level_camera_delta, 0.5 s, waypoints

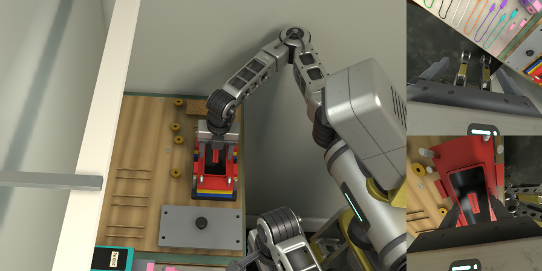R 83 1208 953, -1 100 0, 100 1 -4, 67. L 164 1028 487, 0 100 0, -31 0 95, 110. Base. Camera 2103, 3 76 65, 100 -4 0

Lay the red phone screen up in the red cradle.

R501496500501499499490 L500500500 B500500500
